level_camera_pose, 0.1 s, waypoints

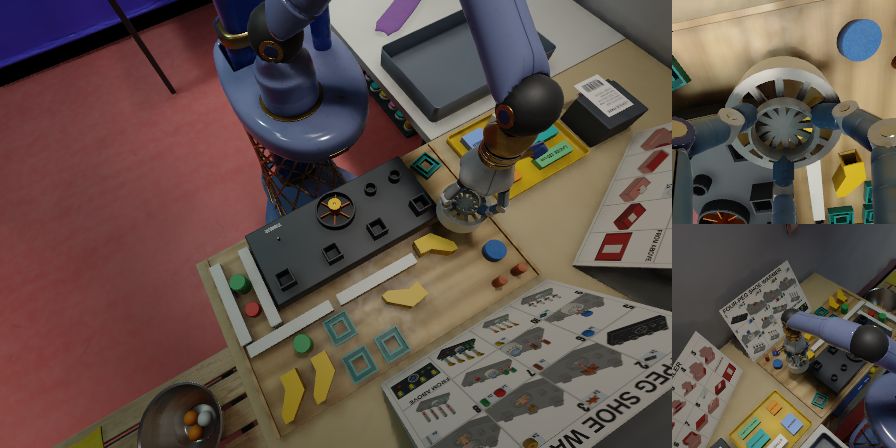R 222 587 298, 1 100 0, -19 0 -98, 46, tips 0 -31 146, 26 16 146, -27 15 146. Base. Camera 726, -6 92 40, 100 6 0
R556647325501600500481500402046t500500500i500500500m500500500 B500500500

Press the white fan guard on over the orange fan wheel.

R536638327500600499480499402032t500522491i475483487m526485487 B501500500
